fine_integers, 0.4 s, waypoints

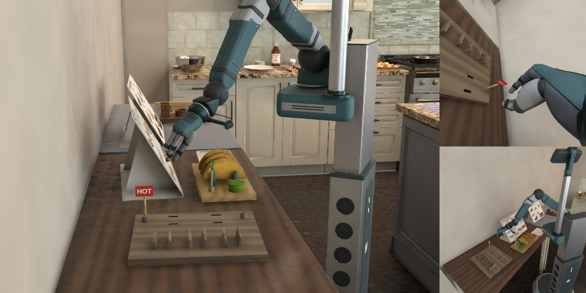R 301 619 174, 37 24 -90, 1 96 27, 10, tips 15 29 125, 15 65 126, 7 43 74. Base. Camera -438 1972 597, 39 -89 -25, -92 -40 -1
30102,61906,17441,901,27451,3710,1023,1543,2880,12468,1512,6473,12574,654,4334,7375,0,0,0

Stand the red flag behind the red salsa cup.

31633,69306,16699,-3603,23850,3091,1002,1540,2892,12468,1499,6435,12566,649,4341,7394,-6,0,-4
